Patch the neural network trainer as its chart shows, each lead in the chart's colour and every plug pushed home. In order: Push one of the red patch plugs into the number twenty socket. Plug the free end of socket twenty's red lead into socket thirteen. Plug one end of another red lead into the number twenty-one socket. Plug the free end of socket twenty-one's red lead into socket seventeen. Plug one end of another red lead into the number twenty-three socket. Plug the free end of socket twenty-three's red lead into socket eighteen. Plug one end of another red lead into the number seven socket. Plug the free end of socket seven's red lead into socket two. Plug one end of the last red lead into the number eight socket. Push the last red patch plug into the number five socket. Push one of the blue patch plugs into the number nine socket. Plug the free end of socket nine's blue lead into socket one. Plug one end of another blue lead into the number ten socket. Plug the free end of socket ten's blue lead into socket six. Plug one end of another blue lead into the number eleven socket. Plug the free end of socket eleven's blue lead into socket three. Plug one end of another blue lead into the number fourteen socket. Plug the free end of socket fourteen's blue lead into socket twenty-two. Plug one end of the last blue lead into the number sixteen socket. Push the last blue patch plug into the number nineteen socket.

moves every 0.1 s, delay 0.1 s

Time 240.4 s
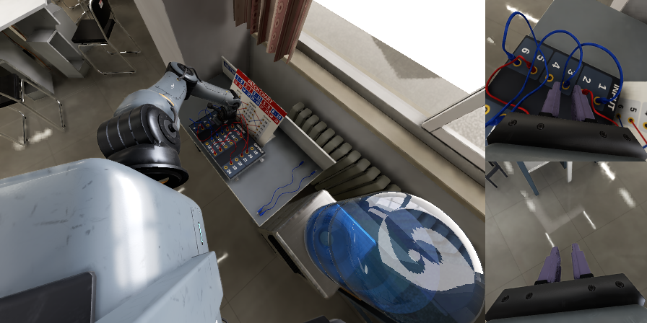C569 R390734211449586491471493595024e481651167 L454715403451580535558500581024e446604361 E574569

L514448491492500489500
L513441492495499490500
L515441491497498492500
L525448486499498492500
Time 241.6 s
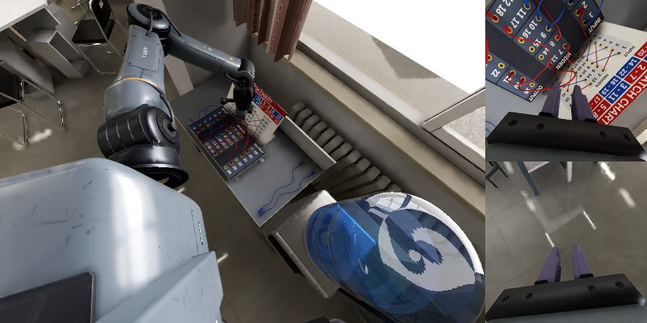C569 R390734211449586491471493595024e481651167 L503675379503596528528472592024e437570368 E574569

L557507474499486482500
L556510474499484483500e521538496
L556512474498483484500
L556513475497483485500
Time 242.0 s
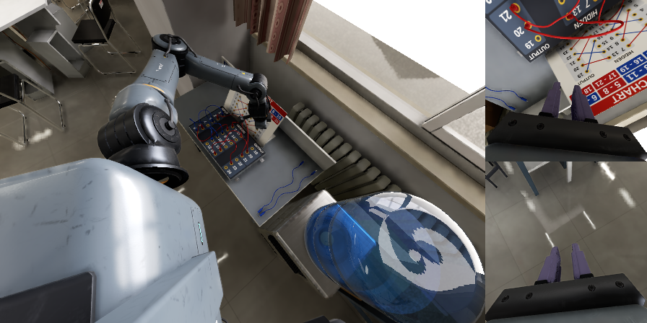C569 R390734211449586491471493595024e481651167 L529679367522593529498470595024e445586367 E574569

L555516475496483486500
L554519475495482488500
L552522476495481489500
L550526477495481490500
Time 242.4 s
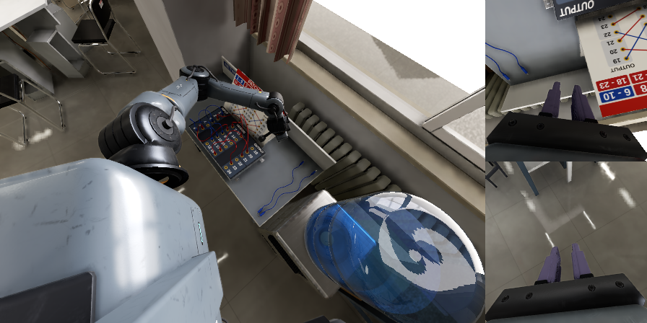C569 R390734211449586491471493595024e481651167 L553686356532590531467480592024e458605360 E574569

L549531477494480491500
L546535478494482493500
L543538480494484495500e539521468
L539542482495488496500e539515468
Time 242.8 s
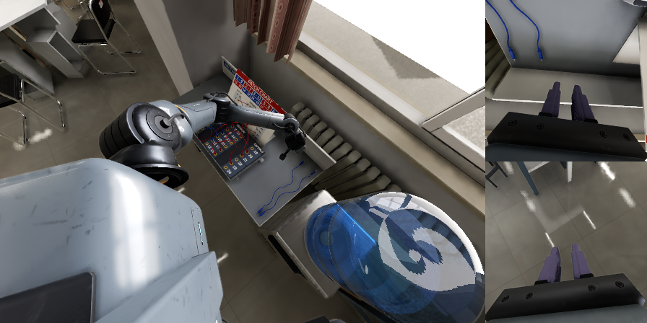C569 R390734211449586491471493595024e481651167 L574700346533589532440494580024e475621347 E574569

L536542484497492497500e538512466
L527538487498495498500e533508468
L520531491e527505473
L512521496500499499500e519502481
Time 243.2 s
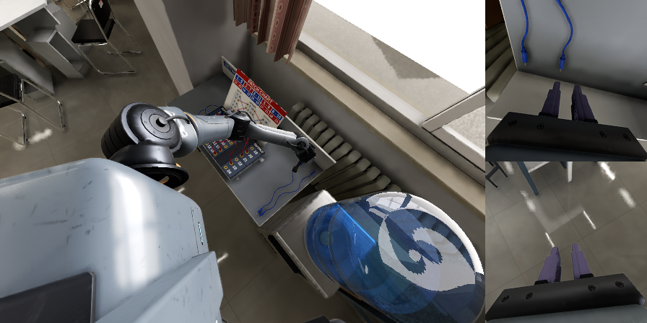C569 R390734211449586491471493595024e481651167 L589717339532589531431500572024e492626332 E574569

L506513498e511501488
L502506500
L500502500
hold
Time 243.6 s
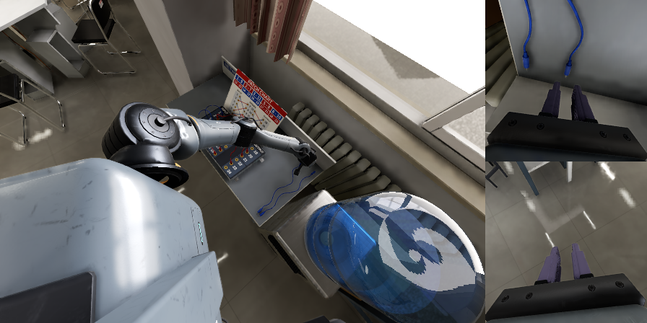C569 R390734211449586491471493595024e481651167 L592722338533589531430500571024e498627326 E574569

hold
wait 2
L500505500503501497500
L500509499507501493500
L498514498510500490500
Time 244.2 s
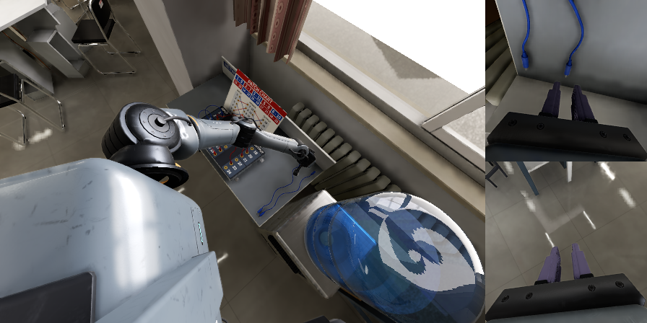C569 R391734211449586491471493595024e481651167 L592724338536587534431500572024e497627325 E574569

L499517498513500487500
L499516498514501486500
L499514498512501487500
L500511499508500491500
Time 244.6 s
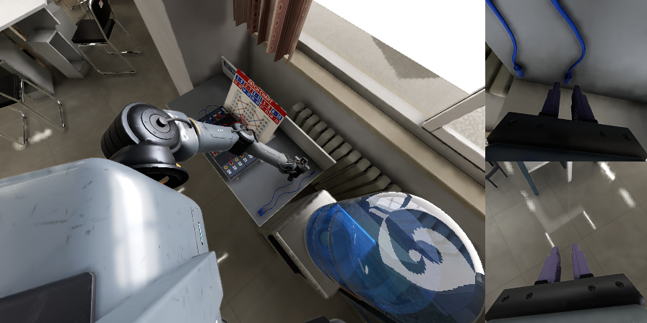C569 R392731212449586491472493596024e482648166 L594727335551571548432500573024e498628320 E574569

L501507499504500495500
L501505500
L499504501501500500476
hold
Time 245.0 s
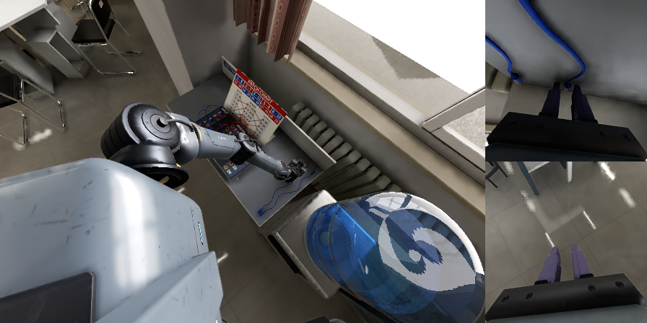C569 R390734211449586491471493595024e481651167 L591734337555565552431500573024e497634312 E574569

L500501499
hold
hold
hold
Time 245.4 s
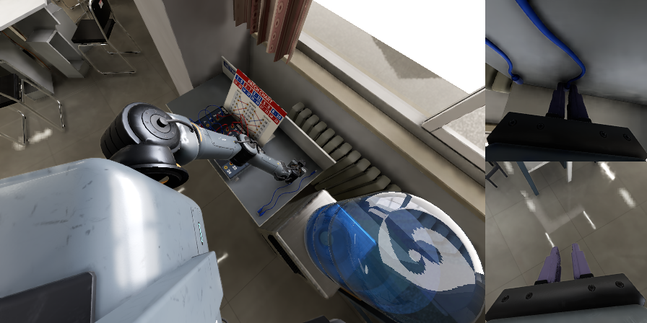C569 R391734211449586491471493595024e481651167 L592734337555565553431500573010e498634311 E574569

hold
L499501501500500500500
hold
hold
L498499501
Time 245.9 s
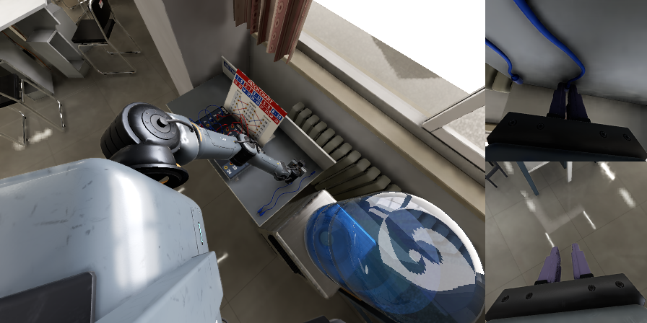C569 R390734211449586491471493595024e481651167 L592734337556564552431500573009e498635311 E574569

L496495500
L494489499
L491484498499502500500
L487477496498505502500e477489543
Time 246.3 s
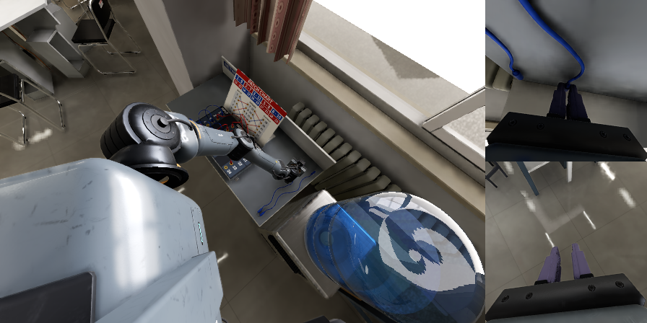C569 R392731212449586491472493596024e482648166 L592727334556565551432500574009e497631316 E574569

L482471494497508504500e474483549
L479467492497514507500
L476464490497520509500
L473462490498525511500
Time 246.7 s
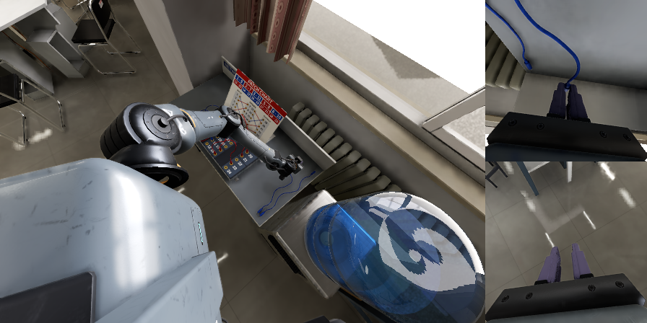C569 R392730212449586492472493596024e482648166 L584714331558571539446498584009e486624336 E574569

L471461490499529513500
L470461489501533512500e476459537
L469463490503537510500
L468466491505539508500
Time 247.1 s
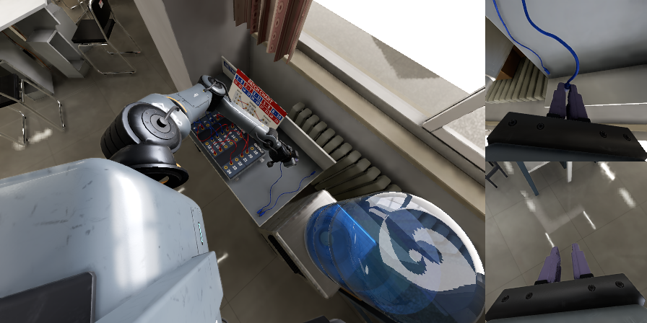C569 R392730212449586492472493596024e482648166 L571696327557581513490491599009e473608355 E574569

L468466491506539506500
L468467492508540503500
L467468494509541501500
L465470496510540498500
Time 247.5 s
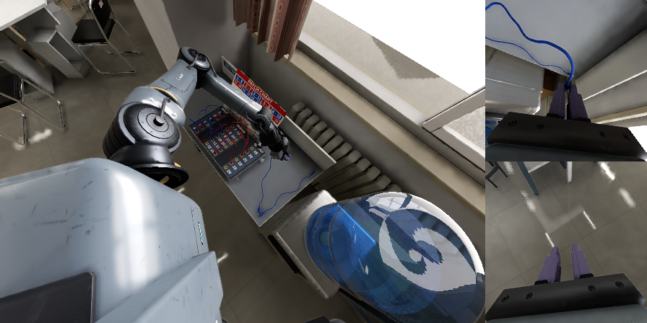C569 R392730212449586491472493596024e482648166 L558683324553584492541483590010e462591365 E574569

L465471498511540495500
L464474501512539493500
L463476504513537490500
L463481508514536488500
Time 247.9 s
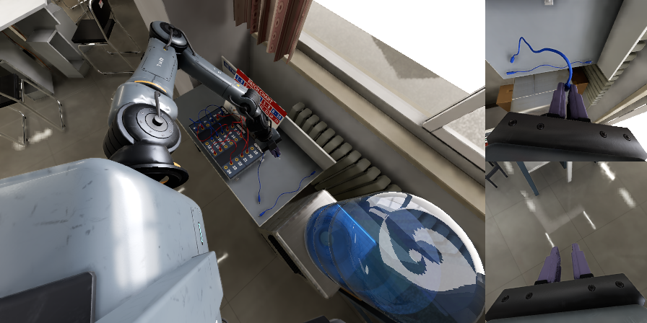C569 R392730212449586491472493596024e482648166 L541669323549584475584463540010e448576368 E574569

L463485512516535486500
L465489517518533485500
L467493520519531485500
L469497522520530484500e478473491
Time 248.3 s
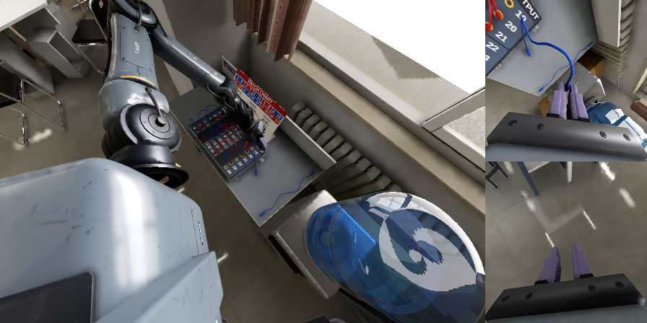C569 R392730212449586491472493596024e482648166 L524663330551580470580442483010e434560367 E574569

L470499525521530484500e482476491
L472500528523529485500e484481491
L473502529524529485500e490483493
L475503531525530485500e495485495
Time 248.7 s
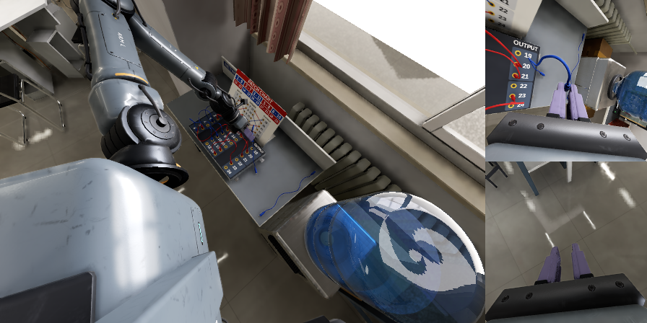C569 R392730212449586492472493596024e482648166 L512662341557577471546441433010e425550363 E574569

L476505532526530486500e498491497
L477508534526530487500e500496499
L476512536525530489500e502501501
L478523536523528490500
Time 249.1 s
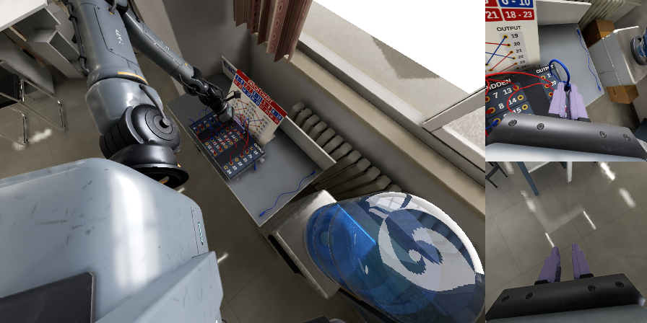C569 R390734211449586491471493595024e481651167 L498669357561575474499469405010e421549361 E574569

L482535534521524492500
L487546527516517495500
L492554520510511497500
L494559511505505499500
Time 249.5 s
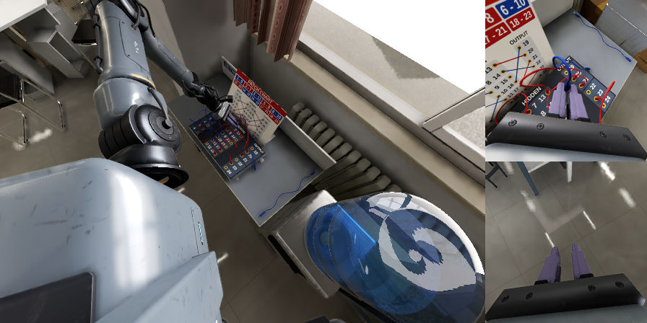C569 R392731212449586492472493596024e482648166 L494682370560576474464497407010e429555365 E574569

L495558505
L497552502
L498543501
L499529500
